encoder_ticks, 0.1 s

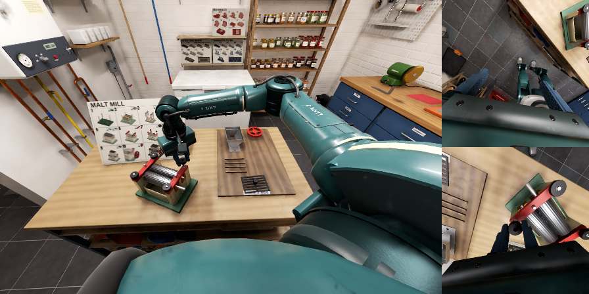R joints 90 31 -97 92 -91 83 -125, 485 -117 158, 0 0 -100, -13 99 0, 27. L joints 127 70 -94 128 120 -107 62, 298 271 368, 0 0 -100, 0 -100 0, 110. Torso joints 492. Base. Head -32 43. Camera 100 -44 566, 62 -39 -68, -53 -85 0
3068,2396,945,3098,1017,2992,620,27,3498,2848,981,3505,3416,836,2752,110,492,0,0,2048,1686,2536

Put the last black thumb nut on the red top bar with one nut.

3064,2396,943,3098,1014,2988,620,0,3498,2848,981,3505,3416,836,2753,110,493,0,0,2048,1687,2536
